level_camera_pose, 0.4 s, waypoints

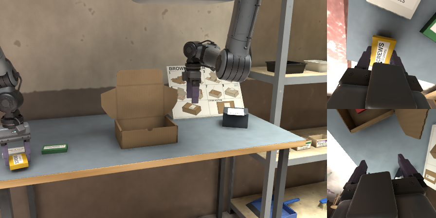R 127 295 1274, 0 100 0, -13 0 99, 91. L -503 438 947, 0 100 0, 87 0 50, 55. Base. Camera 467, 0 26 97, 100 0 0
R532574569500600500487500599091 L374610487500600500587500550055 B500500500

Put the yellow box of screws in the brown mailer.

L384591494500600500588500547045
